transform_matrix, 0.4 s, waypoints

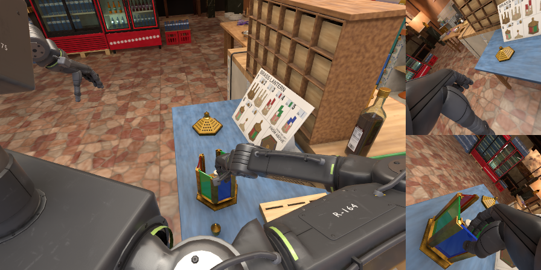R 471 -111 144, 11 3 -99, 73 68 10, 15, tips 13 26 104, 19 53 105, 6 53 105, -9 34 51, -18 33 46. L 477 338 386, 0 0 -100, -100 0 0, 81, tips 13 10 103, 18 -89 104, 3 -90 105, -11 -90 102, -24 -88 86. Base. Camera 0 -252 683, 73 32 -60, 36 -93 -6
right matrix: -0.675 0.730 0.106 0.471 0.736 0.676 0.033 -0.111 -0.048 0.100 -0.994 0.144; gripper: 0.015; thumb: 0.013 0.026 0.104; index: 0.019 0.053 0.105; middle: 0.006 0.053 0.105; ring: -0.009 0.034 0.051; little: -0.018 0.033 0.046
left matrix: 0.001 -1.000 -0.002 0.477 -1.000 -0.001 -0.001 0.338 0.001 0.002 -1.000 0.386; gripper: 0.081; thumb: 0.013 0.010 0.103; index: 0.018 -0.089 0.104; middle: 0.003 -0.090 0.105; ring: -0.011 -0.090 0.102; little: -0.024 -0.088 0.086
base: 0.000 0.000 0.000

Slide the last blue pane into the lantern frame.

right matrix: -0.647 0.755 0.108 0.477 0.761 0.647 0.036 -0.170 -0.043 0.106 -0.993 0.181; gripper: 0.026; thumb: 0.013 0.020 0.104; index: 0.019 0.059 0.105; middle: 0.005 0.058 0.105; ring: -0.009 0.034 0.053; little: -0.018 0.034 0.047
left matrix: 0.001 -1.000 -0.002 0.478 -1.000 -0.001 -0.003 0.338 0.003 0.002 -1.000 0.386
